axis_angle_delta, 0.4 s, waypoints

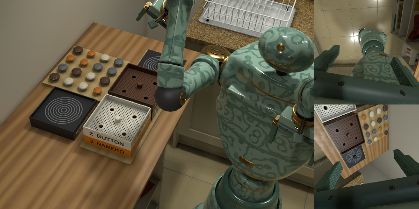R 188 -421 434, -10 -55 -83, 24 -82 51, 110. L 309 162 377, 0 0 -100, 0 -100 0, 110. Base. Camera 1183 330 1327, -57 -41 -71, -62 78 5

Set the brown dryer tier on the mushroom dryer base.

right position: -2.1 -2.8 -7.0; rotation: 0.63 -0.40 -0.67 30.4
left position: 0.0 0.0 0.0; rotation: 0.99 -0.10 -0.04 0.1
base: 0.0 0.0 0.0
